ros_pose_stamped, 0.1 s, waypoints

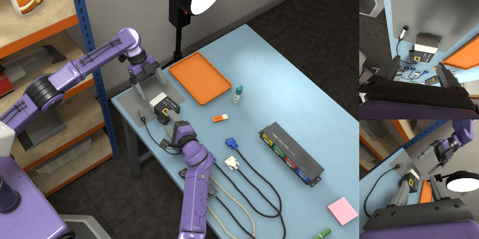R 600 -71 923, 27 91 -31, 37 20 91, 55. L 657 86 902, 1 -53 -85, 100 3 0, 94. Camera 129 -545 2024, 39 35 -85, 72 -69 4
right_pose: {position: {x: 0.5997, y: -0.0713, z: 0.9226}, orientation: {x: -0.236, y: -0.775, z: -0.586, w: 0.004}}
right_gripper: {position: 0.0547}
left_pose: {position: {x: 0.6572, y: 0.0856, z: 0.9020}, orientation: {x: 0.670, y: 0.690, z: -0.192, w: 0.197}}
left_gripper: {position: 0.0938}

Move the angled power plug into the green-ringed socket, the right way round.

finished: true
